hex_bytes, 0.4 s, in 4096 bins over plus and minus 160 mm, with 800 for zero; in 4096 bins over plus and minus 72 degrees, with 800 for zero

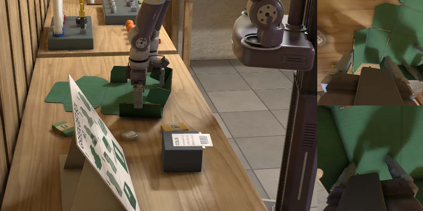R -25 751 1795, -1 99 -14, -100 0 5, 92. L -53 690 1578, 1 99 14, 5 -14 99, 94. Base. Camera 1568, 1 42 91, 100 -2 0

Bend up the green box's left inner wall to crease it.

8008008008008008000568049017CA7E68027FF000800800800
